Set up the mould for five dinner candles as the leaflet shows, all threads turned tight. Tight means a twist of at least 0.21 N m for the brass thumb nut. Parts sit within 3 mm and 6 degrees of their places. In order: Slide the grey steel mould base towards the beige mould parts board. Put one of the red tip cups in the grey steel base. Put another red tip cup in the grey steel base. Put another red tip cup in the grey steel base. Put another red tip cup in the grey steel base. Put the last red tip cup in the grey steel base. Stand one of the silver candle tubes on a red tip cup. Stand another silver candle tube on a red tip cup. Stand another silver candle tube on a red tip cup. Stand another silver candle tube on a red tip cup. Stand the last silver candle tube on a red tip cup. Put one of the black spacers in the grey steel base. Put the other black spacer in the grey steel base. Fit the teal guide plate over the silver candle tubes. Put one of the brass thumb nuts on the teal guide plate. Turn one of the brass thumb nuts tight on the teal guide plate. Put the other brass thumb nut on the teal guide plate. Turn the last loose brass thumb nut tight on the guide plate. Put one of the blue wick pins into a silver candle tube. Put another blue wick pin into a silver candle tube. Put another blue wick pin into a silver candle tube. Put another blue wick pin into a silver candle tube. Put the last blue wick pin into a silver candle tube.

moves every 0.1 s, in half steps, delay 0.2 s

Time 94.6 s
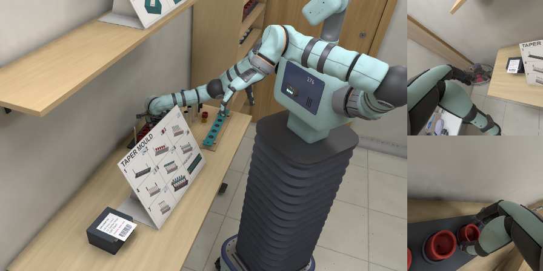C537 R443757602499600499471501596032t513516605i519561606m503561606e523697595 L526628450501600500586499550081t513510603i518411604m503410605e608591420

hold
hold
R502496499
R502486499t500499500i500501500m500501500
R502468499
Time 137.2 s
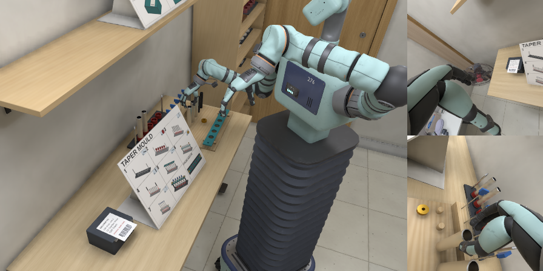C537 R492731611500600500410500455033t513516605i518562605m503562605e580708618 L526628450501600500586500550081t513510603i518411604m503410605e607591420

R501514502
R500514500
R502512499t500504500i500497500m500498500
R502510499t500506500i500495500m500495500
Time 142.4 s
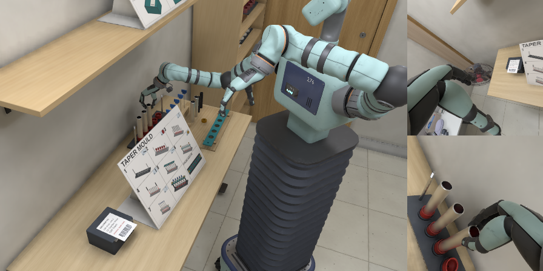C537 R443730602499600498401499489018t513524605i518554606m503554605e538699617 L526628451501600500586499550081t513510603i518411604m503410605e608591420

R502502499
R503500498
hold
hold
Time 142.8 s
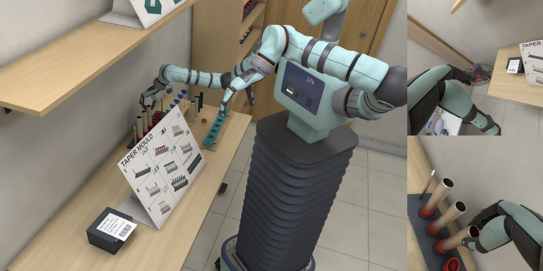C537 R443731602499600498401499489018t513524605i518554605m503554605e538699617 L526628451501600500586500550081t513510603i518411604m503410605e608591420

hold
Rt501509498i499494499m500497499
Rt500499500i500499500m500499500
Ri500501500m500501500
Rt500499500i500502500m500502500
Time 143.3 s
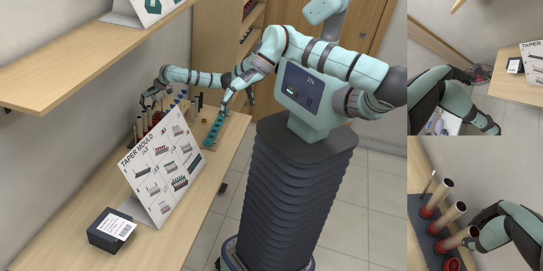C537 R443731602499600498401499489018t513524605i518555606m503554605e538700617 L526628450501600500586500550081t513510603i518411604m503410605e608591420

Rt500499500i500502500m500503500
Rt500498500i500503500m500503500
Rt500495500i500505500m500505500
hold
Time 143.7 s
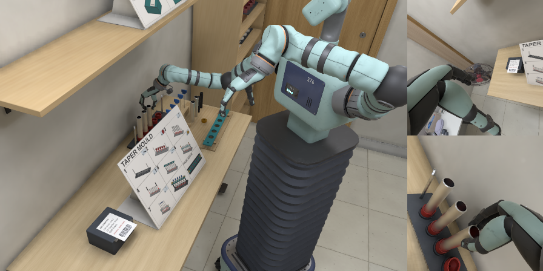C537 R443731602499600498401499489023t512521605i518557606m503557605e538700617 L526628451501600500586499550081t513510603i518411604m503410605e608591420

Rt500497500i500502500
hold
hold
hold
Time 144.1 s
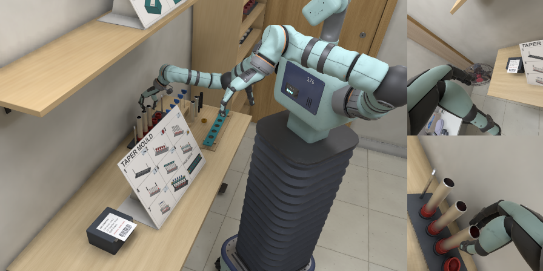C537 R443731602499600498401499489031t512517605i518561606m503561605e539700617 L526628451501600500586500550081t513510603i518411604m503410605e608591420

R502488499t500499500i500501500m500501500
R502470499
R508460502
R519460505500498500500
R537462511500496500500
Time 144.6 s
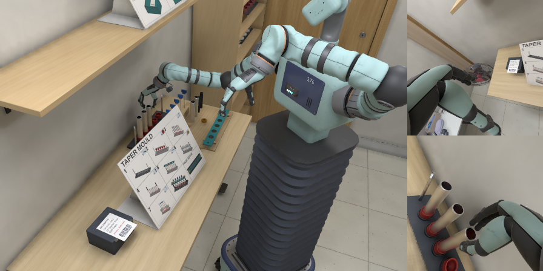C537 R444727602499600498401498489033t512517605i518562606m503562605e538698618 L525628450501600500586499550081t513510603i518411604m503410605e608591420

R561462520500496500500
R580464530502492499500
R594472533502488499500e574498543
R600480536502486499500e583498539
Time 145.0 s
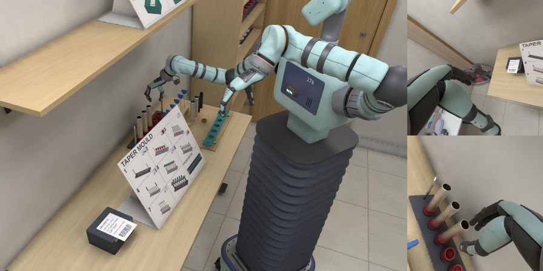C537 R456719607499600498401498485033t512517605i518562606m503562605e547698626 L525628450501600500586499550081t513510603i518411604m503410605e608591420

R601490538501482497500e589492538
R600502536501478497500e594490530
R598514537502474499500e598492521
R592528534502474499500e591496509
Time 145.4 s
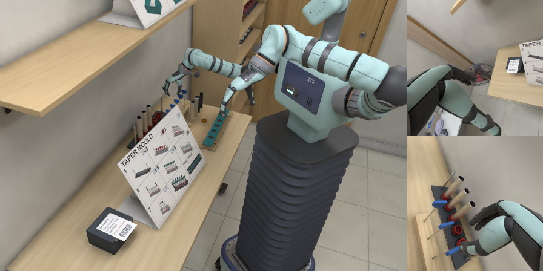C537 R477717615499600499404499472033t512517605i518562606m503562605e568697633 L526628451501600500586499550081t513510603i518411604m503410605e607591420

R580544530501476497500e579502496
R558548524501484497500
R533544513500492500500
R516532504
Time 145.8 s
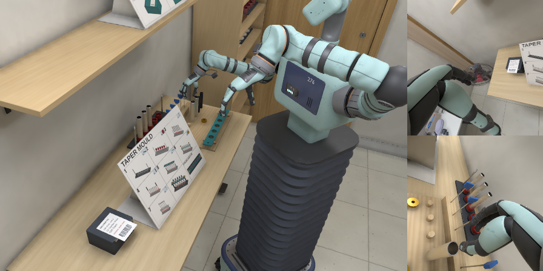C537 R494726622500600500410500456033t512517605i518562606m503562605e585697633 L526628451500600500586500550081t513510603i518411604m503410605e607591420

R504514500
hold
hold
hold
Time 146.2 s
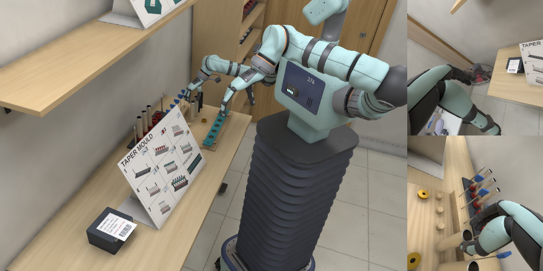C537 R496731623499600500411499455033t512517605i518562606m503562605e587699631 L526628451501600500586500550081t513510603i518411604m503410605e607591420

R503504501
R503512501501502497500
R500514500
R499512498500500500500t500504500i500495500m500497500
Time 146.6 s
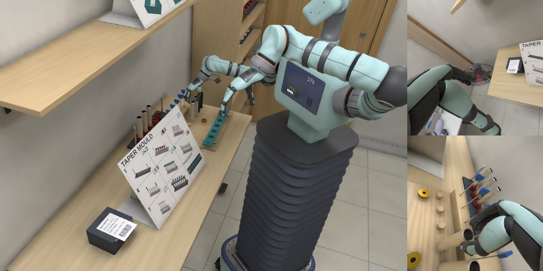C537 R496733623500600500410500456033t512517605i518562606m503562605e587699631 L526628451500600500586500550081t513510603i518411604m503410605e607591420

R501508497t500507500i500493500m500495500
R502504499i500493500m500495500
Rt500506500i500492500m500495500
R502498499t500501500m500495500
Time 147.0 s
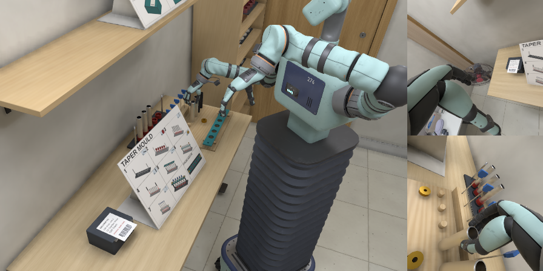C537 R496735623501600500410501456023t512522605i518556606m503558605e587700629 L526628451501600500586500550081t513510603i518411604m503410605e607591420

Ri500498499m500495500
R502494499m500494500
R502484499t501508498i499493498m500499499
R502470499t502515496i499489497m501499498e498492508
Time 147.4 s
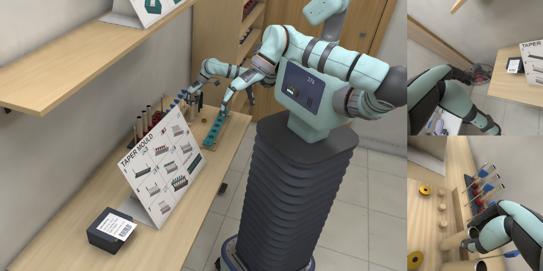C537 R496735623500600500410501456021t512520605i518554606m503554606e587700629 L526628451500600500586500550081t513510603i518411604m503410605e607591420

R502458499t501517495i499489497m501498498e496488514
R502454499t501515496e498482520
R502470499t501515496m500496499e497488515
R502486499t502516495i499488496m500495498e500496504
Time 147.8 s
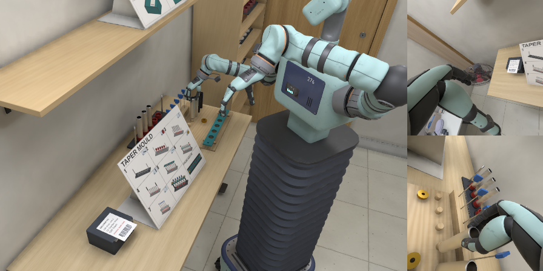C537 R496727623500600500410501456018t512523605i518552606m504555605e586697633 L526628451501600500586500550081t513510603i518411604m503410605e607591420

Rt502518495i499487496m500494498
R502496499
hold
hold
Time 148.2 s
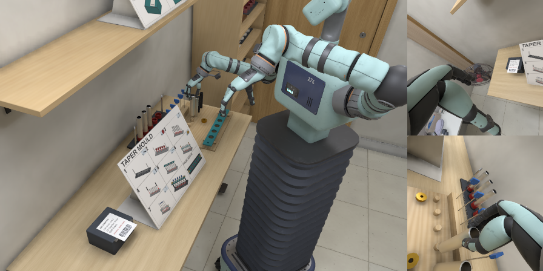C537 R496726623500600500410501456017t512523605i517552606m503554605e586697633 L526628451500600500586500550081t513510603i518411604m503410605e607591420

R501472497
R500446496
R497424490
R489406485e472454544
R480398482e457448546
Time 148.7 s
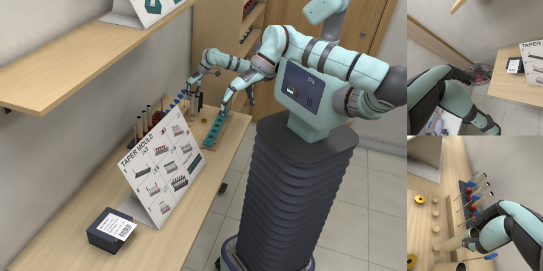C537 R495719622500600500410501456017t512523605i517552606m503554605e584691639 L526628451501600500586500550081t513510603i518411604m503410605e607591420

R469400479498498501500e445440544
R456406477e432438538
R442416476497498499500e420442526
R427442478
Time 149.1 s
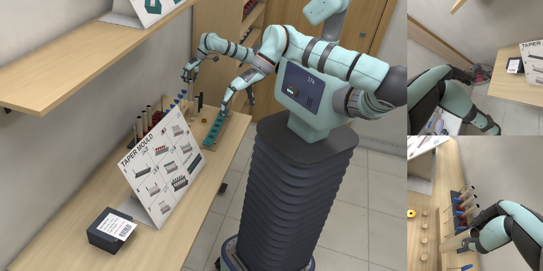C537 R489697618500600500411500455017t512523605i517552606m503554605e572678648 L526628451500600500586500550081t513510603i518411604m503410605e607591420

R417470481498502501500
R410504485499506503500
R412534489498508504500e432518471
R423558494498512504500e445538462
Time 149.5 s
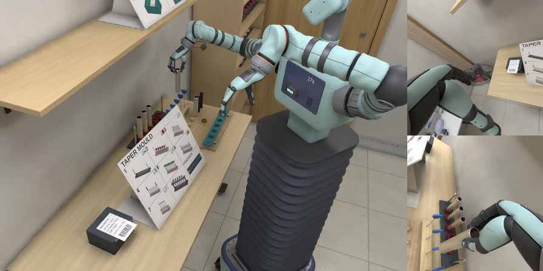C537 R472688614501600499410501456017t512523605i517552606m503555605e553670648 L526628451501600500586500550081t513510603i518411604m503410605e607591420

R432576498499516503500e460546459
R443586498499518503500e470552457
R457592498499516503500
R469596499499510503500
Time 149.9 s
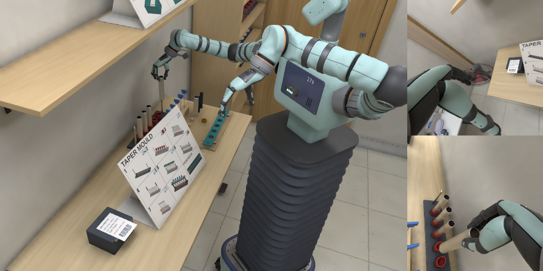C537 R453704613500600497406499467017t512523605i517552606m503555605e543679640 L525628451500600500586500550081t513510603i518411604m503410605e608591420

R481590499501506502500
R492574498
R501554497501500502500
R503528498
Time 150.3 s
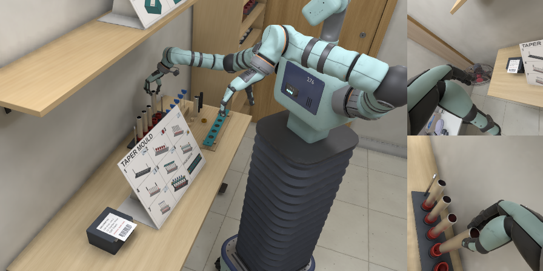C537 R448722613500600496404499472017t512523605i517552606m503555605e541687633 L526628450501600500586500550081t513510603i518411604m503410605e608591420

hold
R503498498
hold
hold
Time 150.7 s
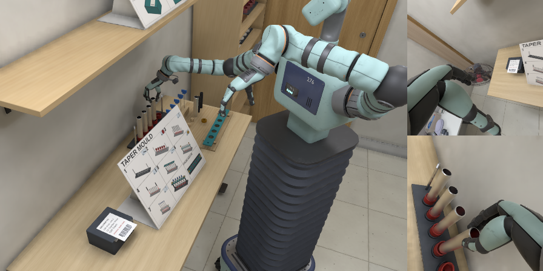C537 R447727613499600497404498472017t512523605i517552606m503555605e542689631 L526628451501600500586500550081t513510603i518411604m503410605e608591420

R503500498501500502500
R505504497
R505506497
R503508498
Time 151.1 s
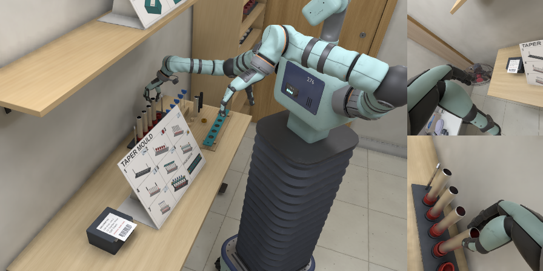C537 R447728613499600497404498472017t512523605i517552606m503555605e542690631 L526628450501600500586499550081t513510603i518411604m503410605e608591420

R502506499
R502504499
R502502499
R503500501
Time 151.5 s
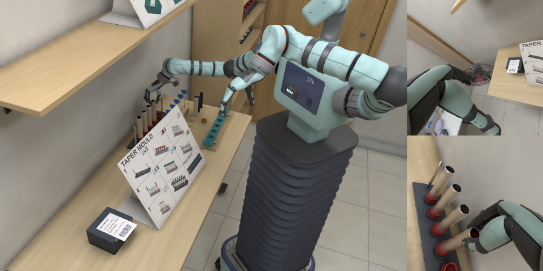C537 R447730612499600497404498472017t512523605i517552606m503555605e542690630 L526628451501600500586500550081t513510603i518411604m503410605e608591420

hold
hold
hold
Rt502514496i500491497m500495498
Rt501505499i500497499m500498499
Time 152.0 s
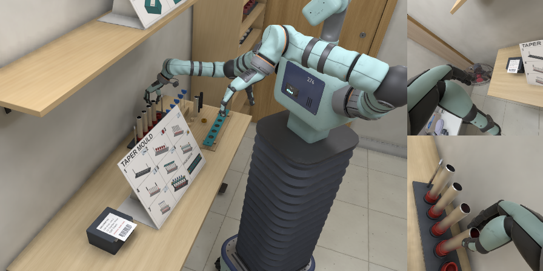C537 R447731613499600497404498472018t512523605i518552606m503555605e542691630 L526628450501600500586499550081t513510603i518411604m503410605e608591420

Rt500499500i500501500m500501500
Rt500499500i499501500m500502500
Rt500498500i499502500m500502500
Rt500498500i500502500m500503500
R503496498t500495500i500507500m500505500
Ri500508500
